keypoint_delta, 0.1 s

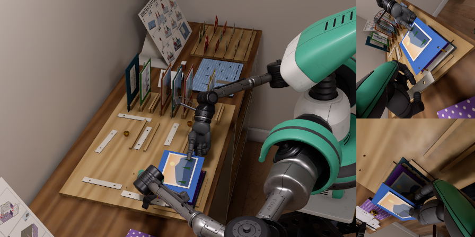R 41 1026 1154, -26 14 -96, 1 99 15, 0, tips 15 40 125, 24 55 126, 6 55 126, -10 43 56, -22 42 51. L -86 1012 952, -29 95 8, -27 0 -96, 8, tips 18 -30 107, 18 -62 108, 7 -44 66, -10 -42 59, -21 -41 53. Base. Camera 1923, 0 60 80, 100 0 0

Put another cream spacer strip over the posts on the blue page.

R501506500500505501500496499t501515494i498492497m500494497r500499500l500500500 L500500500502500508498500492t500498499i501504498m500500500r500500500l500500500 B500500500
